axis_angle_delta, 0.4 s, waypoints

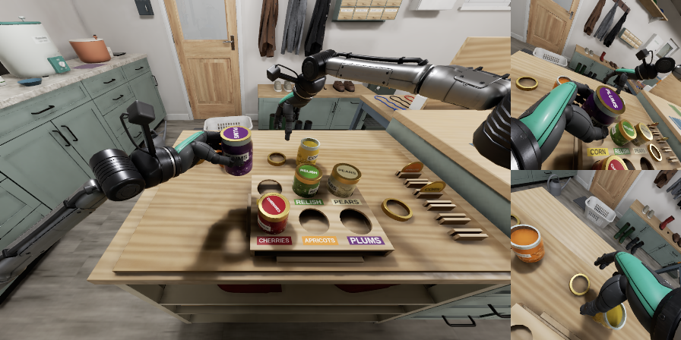R 698 -90 152, -14 11 -98, 97 19 -12, 88, tips 15 -5 124, 24 99 125, 7 98 125, -10 40 66, -22 39 59. L 507 46 199, 18 -91 -37, -98 -19 -1, 65, tips 15 -10 124, 20 -90 125, 4 -90 126, -13 -89 122, -27 -86 109. Base. Head 0 30. Camera 180 1 434, 75 0 -67, 0 -100 0

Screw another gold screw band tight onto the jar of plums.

right position: 1.2 0.4 -4.3; rotation: -0.28 -0.48 0.84 18.9; gripper: 8.7; thumb: 0.0 0.0 0.0; index: 0.0 0.0 0.0; middle: 0.0 0.0 0.0; ring: 0.0 0.1 0.0; little: 0.0 0.0 0.0
left position: -0.1 0.0 0.1; rotation: -0.15 -0.93 -0.33 0.1; gripper: 5.1; thumb: 0.2 -3.1 -0.6; index: 0.1 1.9 -0.1; middle: 0.0 1.1 -0.1; ring: 0.0 0.3 0.0; little: 0.0 0.1 0.0
base: 0.0 0.0 0.0
